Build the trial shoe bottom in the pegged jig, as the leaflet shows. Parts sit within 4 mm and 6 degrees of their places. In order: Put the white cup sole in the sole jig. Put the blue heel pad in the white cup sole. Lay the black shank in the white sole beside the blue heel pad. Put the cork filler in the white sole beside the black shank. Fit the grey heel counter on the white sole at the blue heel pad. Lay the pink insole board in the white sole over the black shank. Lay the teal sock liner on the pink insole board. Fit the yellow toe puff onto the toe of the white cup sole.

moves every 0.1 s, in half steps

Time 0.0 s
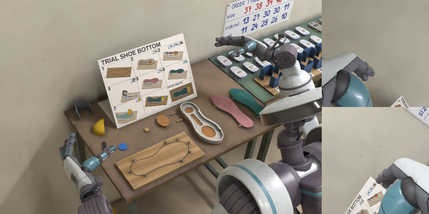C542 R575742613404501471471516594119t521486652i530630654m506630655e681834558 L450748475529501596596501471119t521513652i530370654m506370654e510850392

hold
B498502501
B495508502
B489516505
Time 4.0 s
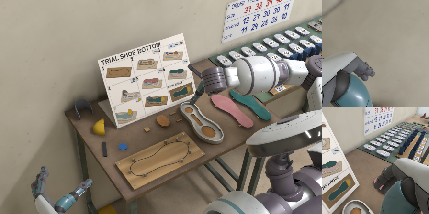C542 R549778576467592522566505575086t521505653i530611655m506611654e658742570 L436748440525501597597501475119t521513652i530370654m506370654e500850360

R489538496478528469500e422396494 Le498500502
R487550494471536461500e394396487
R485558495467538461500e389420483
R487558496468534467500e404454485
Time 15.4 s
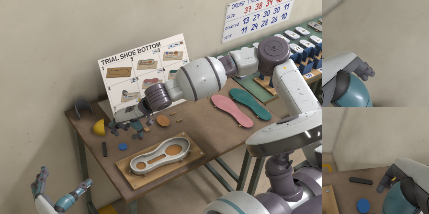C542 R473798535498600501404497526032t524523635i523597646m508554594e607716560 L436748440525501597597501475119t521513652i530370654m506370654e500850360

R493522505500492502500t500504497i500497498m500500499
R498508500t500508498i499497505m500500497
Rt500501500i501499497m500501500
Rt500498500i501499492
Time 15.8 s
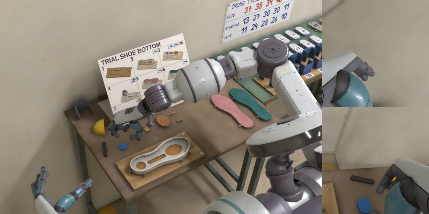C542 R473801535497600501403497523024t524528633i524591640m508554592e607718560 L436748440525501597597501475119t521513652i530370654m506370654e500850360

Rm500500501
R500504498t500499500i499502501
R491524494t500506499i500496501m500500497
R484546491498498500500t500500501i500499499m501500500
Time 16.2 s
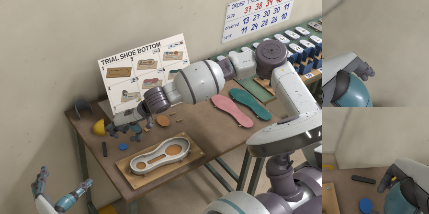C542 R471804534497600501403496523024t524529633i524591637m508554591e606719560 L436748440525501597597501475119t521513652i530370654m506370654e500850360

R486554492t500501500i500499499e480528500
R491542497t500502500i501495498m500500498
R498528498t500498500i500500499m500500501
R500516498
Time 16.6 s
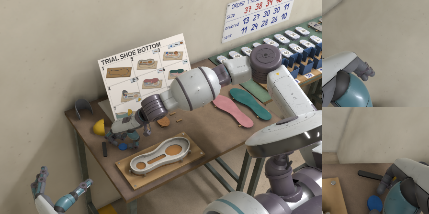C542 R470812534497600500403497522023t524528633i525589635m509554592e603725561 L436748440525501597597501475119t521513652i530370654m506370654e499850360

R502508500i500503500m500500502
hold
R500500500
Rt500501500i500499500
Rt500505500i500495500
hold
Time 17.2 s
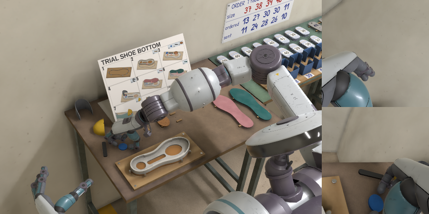C542 R470813534497600500403497522024t524527633i525589635m509554593e603725561 L436748440525501597597501475119t521513652i530370654m506370654e500850360

Ri500496500
Rt500502500i500496500
Ri500496500
Rt500502500i501496500
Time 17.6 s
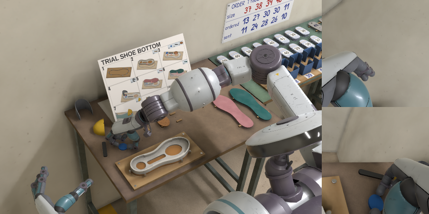C542 R470813534496600500403496522017t524532633i526583635m509554593e603725561 L436748440525501597597501475119t521513652i530370654m506370654e500850360

Rt500503500i500496500
Rt500499500i500499500
Rt500501499i500498499m500500498
Rt500502499m500499496
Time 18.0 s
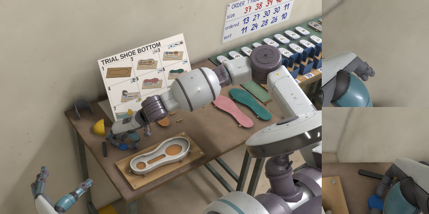C542 R470813534496600500403496522016t524532633i526582635m509554592e603725561 L436748440525501597597501475119t521513652i530370654m506370654e500850360

Rt500504499i500497499
Rm500500496
Rm500500496
Rm500500496
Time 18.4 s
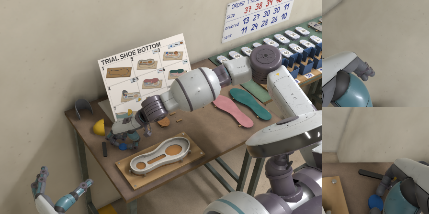C542 R470812534496600500403496522015t524533633i526582635m509554587e603725561 L436748440525501597597501475119t521513652i530370654m506370654e500850360

R500498500m500500496
R500484500500498500500
R502464498500490502500t500502499m500500497
R511442484501472508500e529476505
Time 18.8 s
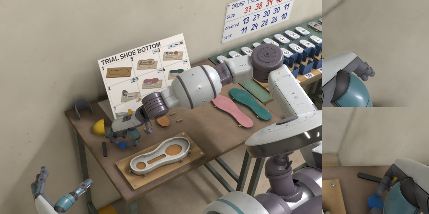C542 R470808533495600501402495517015t524533633i526582635m509554583e604724561 L436748440525501597597501475119t521513652i530370654m506370654e500850360

R525434467502454512500m500501498
R536448451502442512500
R542472440500436510500
R545490431495434507500
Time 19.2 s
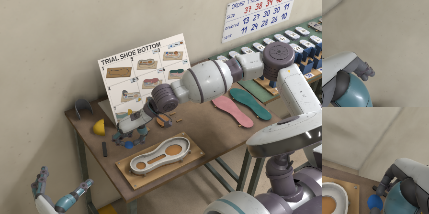C542 R477798522487599499404487475015t524533633i526582635m509555581e614724564 L436748440525501597597501475119t521513652i530370654m506370654e500850360

R545500431493438505500
R538514442492452503500e517574515
R529522456492468501500e508558509
R514518475494484499500
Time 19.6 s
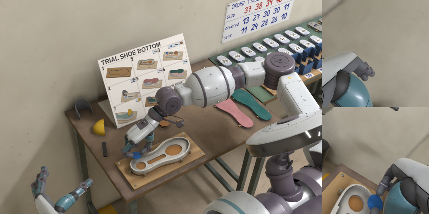C542 R485801511486599491416484448015t524533633i526582635m509555581e618737567 L436748440525501597597501475119t521513652i530370654m506370654e500850360

hold
R500500500500498498500
hold
hold
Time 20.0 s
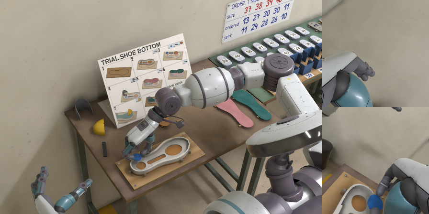C542 R485801511487599491417484447015t524533633i526582635m509555581e618739567 L436748440525501597597501475119t521513652i530370654m506370654e500850360

R510508488
R518514476500500498500
R522514474
R518512476e506492501
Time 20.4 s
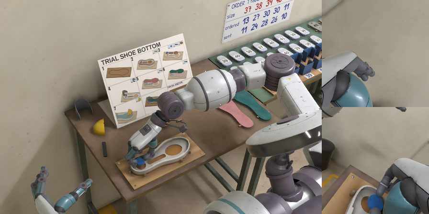C542 R488803506488599491417485447015t524533633i526582635m509555581e619739568 L436748440525501597597501475119t521513652i530370654m506370654e500850360

R512514486e502494500
R503514495
hold
R500504500
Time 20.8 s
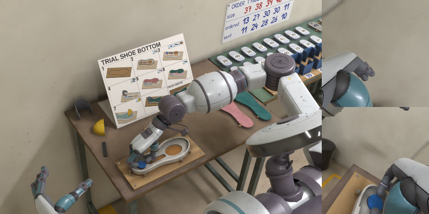C542 R489806505488599491417485447015t524533633i526582635m509555581e619739568 L436748440525501597597501475119t521513652i530370654m506370654e500850360

Rt500501500i500499500
Rt500499500i500501500
hold
Rt500498500i500502500
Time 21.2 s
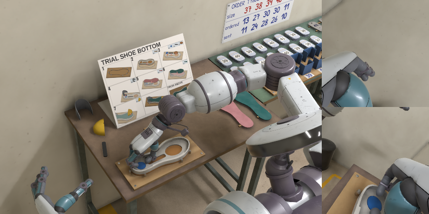C542 R489806505488599491417485447016t524532633i526583635m509555581e619739568 L436748440525501597597501475119t521513652i530370654m506370654e500850360

Rt500498500i500503500m500499505
Rm500500507
Rm500499509
Rm500500506
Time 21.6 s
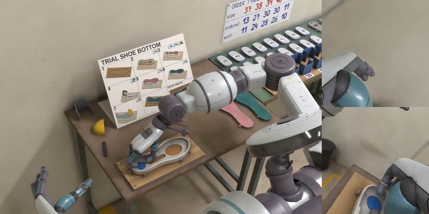C542 R489806505488599491417485447019t524530633i526586635m509554589e619739568 L436748440525501597597501475119t521513652i530370654m506370654e500850360

Rm500500504
Rm500501502
hold
Rm500500501
R500496500
R500478500
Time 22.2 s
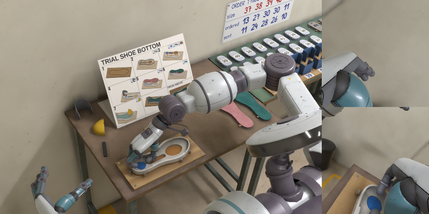C542 R489805505488599490417485447019t524530633i526586635m509554593e619739568 L436748440525501597597501475119t521513652i530370654m506370654e500850360

R500456500
R500444500e504470497
R500446500e504472497
R500466500e502480498
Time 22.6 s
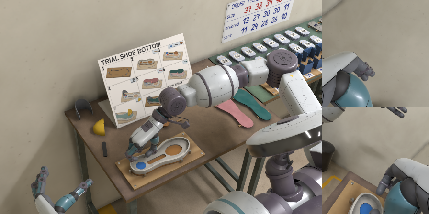C542 R489795505488599491417485447019t524530633i526586635m509554593e620734567 L436748440525501597597501475119t521513652i530370654m506370654e500850360

Re502494500
R500502502
hold
hold
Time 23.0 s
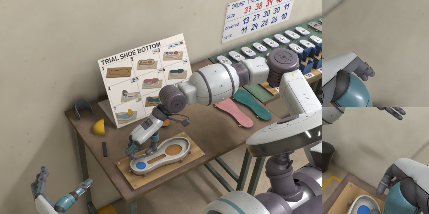C542 R489794505488599490417485447019t524530633i526586635m509554593e620733567 L436748440525501597597501475119t521513652i530370654m506370654e500850360

hold
Rt500499501i499502502
Rt501493510i498511512
Rt501478519i496527519
Rt501466518i497535515
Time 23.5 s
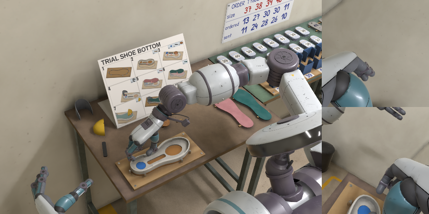C542 R489794505488599490417485447034t525523644i523599648m509554593e620733567 L436748440525501597597501475119t521513652i530370654m506370654e500850360

Rt500468510i499529505
Rt497476501i500514500
Ri500507498
Rt497495498i500503499
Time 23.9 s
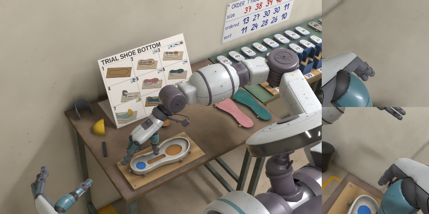C542 R489794505488599490417485447083t523488652i522628653m509554593e620733567 L436748440525501597597501475119t521513652i530370654m506370654e500850360

hold
hold
hold
hold
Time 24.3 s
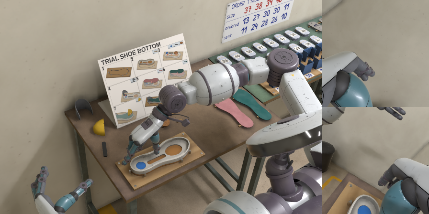C542 R489794505488599490417485447084t521487652i522627654m509554593e620733567 L436748440525501597597501475119t521513652i530370654m506370654e500850360

R491476506502516502500t500509502i500497501
R482456511505530503500t500512502i500493501
R474460515505540507500t500514501i500490500
R473486517506546509500t500512500i500490500
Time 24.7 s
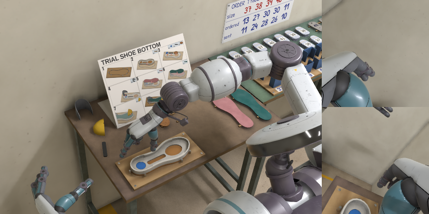C542 R486788508485599495409484463069t521498653i522619655m509554593e621722565 L436748440525501597597501475119t521513652i530370654m506370654e500850360

R469498522506548511500t500511500i500491500e490476492
R465500522502552512500t500510500i500490500e483546507
R460502527500560512500i500489500e472578513
R457500530496568513500t500504500i500490500e458564502
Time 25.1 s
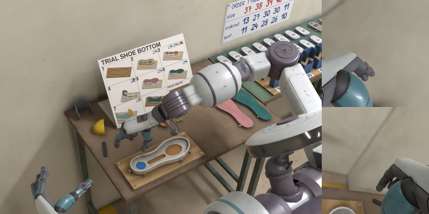C542 R478787513478597504403478499050t521510653i522606655m509554593e617725565 L436748440525501597597501475119t521513652i530370654m506370654e500850360

R454498529494574513500t500503500i500496500e442542492
R454500529492576510500t500503500i500497500e428524482
R452502529489576504500t500504500e414514473
R451502531485574497500t500502500i500497500e402508463
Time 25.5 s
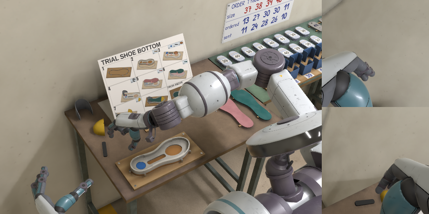C542 R469787520475596509417474550044t521513653i522601655m509554593e603731562 L436748440525501597597501475119t521513652i530370654m506370654e500850360

R451504531484574491500t500509499i500490499m500500497e399500455
R449512534483574485500t499500500i500499500m500500501e390498444
R447514534484572480500t500501500i500503500m500500501e387498435
R456530528486568476500t500497500
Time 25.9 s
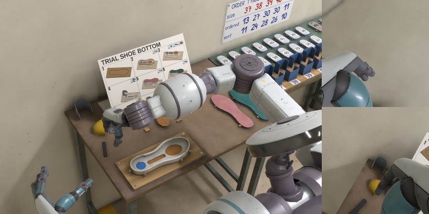C542 R460788526486599506448488584037t521517653i522596654m509554592e582732552 L436748440525501597597501475119t521513652i530370654m506370654e500850360

R465542520488562478500
R480540512493544485500
R492524503499520492500
hold
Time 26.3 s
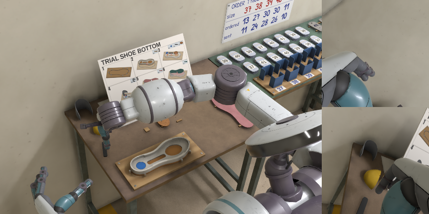C542 R454796530500600500482500598041t521516653i522600655m509554593e568736542 L436748440525501597597501475119t521513652i530370654m506370654e500850360

hold
R500504500
R491526497
R485546497e488520492
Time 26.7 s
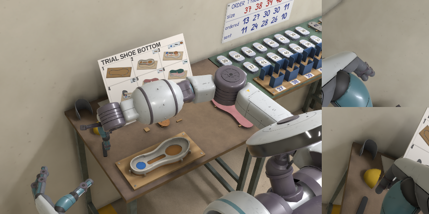C542 R454797529500600500482500598042t521515653i522600655m509554593e567737542 L436748440525501597597501475119t521513652i530370654m506370654e500850360

R487550496
R494540499e496534499
R500528498e498542502
R500518500e503536504
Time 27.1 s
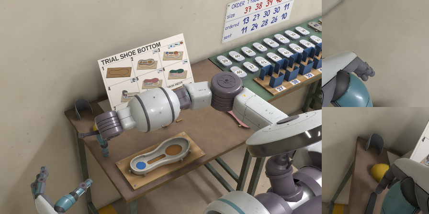C542 R452806529500600500482500598042t521515653i522600655m509554593e565744541 L436748440525501597597501475119t521513652i530370654m506370654e500850360

R500508500
R500504500
hold
hold
R500502500i499500500
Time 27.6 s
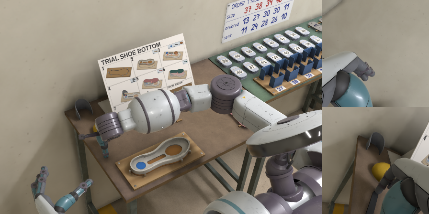C542 R452807529500600501482500598042t521515653i522600655m509554593e565746541 L436748440525501597597501475119t521513652i530370654m506370654e500850360

Rt500503500i499498500
Rt500506500i500495500
R500502500
Ri500495500
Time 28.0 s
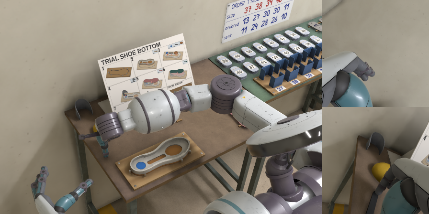C542 R452807529500600501482499598036t521520653i521597655m509554593e565746541 L436748440525501597597501475119t521513652i530370654m506370654e500850360

Rt500503500i500495500
Rt500503500
Rt500503500i500495500
Rt500501500i500498500
Rt501504500i501494500m500500498
R500504500500500500500t501508499i501491499m500499496
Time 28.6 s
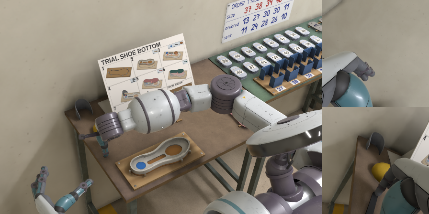C542 R452807529500600501482499598033t521521653i521595655m509554592e565746541 L436748440525501597597501475119t521513652i530370654m506370654e500850360

Rt501509499i501490499
Rm500500496
Rm500500496
Rm500500496
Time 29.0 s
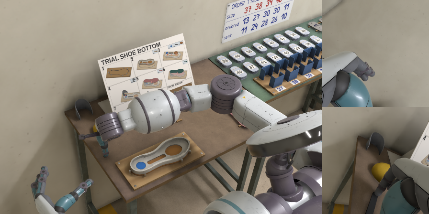C542 R452807529500600501482499598033t521521653i521595655m509554587e566746541 L436748440525501597597501475119t521513652i530370654m506370654e500850360

Rm500500496
hold
R500502500m500500496
R500496500
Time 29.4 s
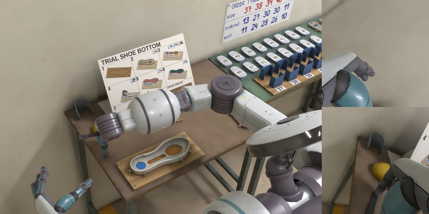C542 R452807529500600501482499598033t521521653i521595655m509554583e566746541 L436748440525501597597501475119t521513652i530370654m506370654e500850360

R500480498500494500500m500500497
R506462497500486500500m500501498
R525448493500464500500
R545444490498444500500m500502498e580466559
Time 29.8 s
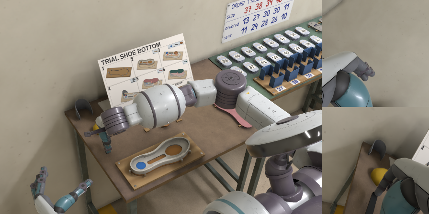C542 R454801528500600501469499595033t521521653i521594655m509555580e570743544 L436748440525501597597501475119t521513652i530370654m506370654e500850360

R558456485498432500500e599472568
R564474482498430500500e601488563
R564488482498428500500e606504560
R562496483498428500500e603512553
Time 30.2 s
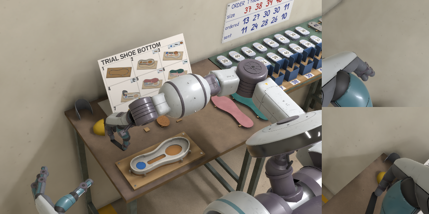C542 R468794524499600502423498564034t521521653i521594655m509556578e590739557 L436748440525501597597501475119t521513652i530370654m506370654e500850360

R562498483496430499500e595518544
R562500483496430499500e590520537
R560500483496428501500e587518531
R560500483496428501500
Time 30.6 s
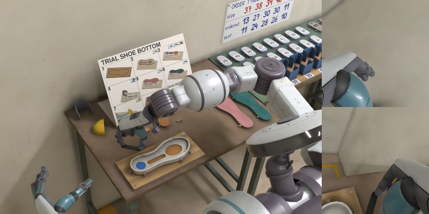C542 R479794521499600501403499525034t521521653i521594655m509556578e609742565 L436748440525501597597501475119t521513652i530370654m506370654e500850360

R562502483498430498500
R564502482498430498500
R569500479496428499500
R571502479496430499500e553530511
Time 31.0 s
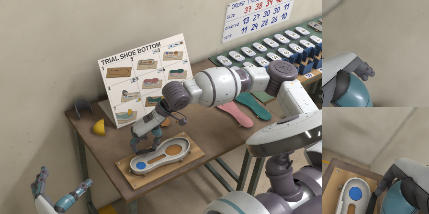C542 R493794517499600501403500474034t521521653i521594655m509556578e622748569 L436748440525501597597501475119t521513652i530370654m506370654e500850360

R566508480496444499500e540528507
R552516485498458498500e531526505
R529512491498476498500
R510506498
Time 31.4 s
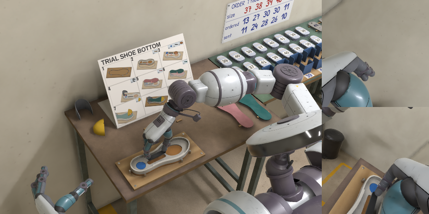C542 R504796514499600500417499445034t521521653i521594655m509556578e629752570 L436748440525501597597501475119t521513652i530370654m506370654e500850360

hold
hold
R500508498500502498500
R502514498
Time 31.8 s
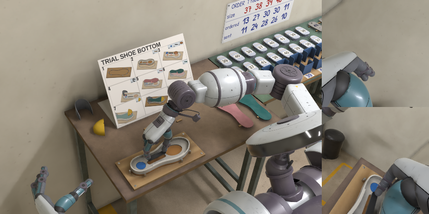C542 R504797513500600500416500446034t521521653i521594655m509556578e629753570 L436748440525501597597501475119t521513652i530370654m506370654e500850360

R502516498502502500500
R500514500502502502500
R500514500
R500516500
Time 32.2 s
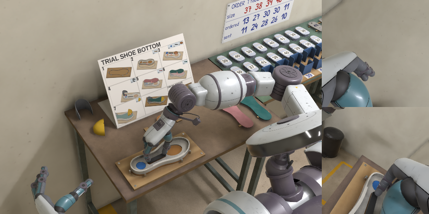C542 R504800513499600501416500446034t521521653i521594655m509556578e629754570 L436748440525501597597501475119t521513652i530370654m506370654e500850360

R500512500
hold
Rt501505499i501494499m500499503
Rt500499500i500501500m500498509
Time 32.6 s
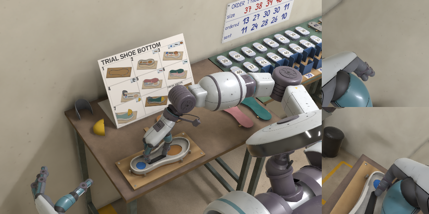C542 R504801513499600501416500446033t521521653i521594655m509555580e629755570 L436748440525501597597501475119t521513652i530370654m506370654e500850360

Rt500495500i500505500m500499508
Rt500495500i500506500m500498510
Rm500500507
hold
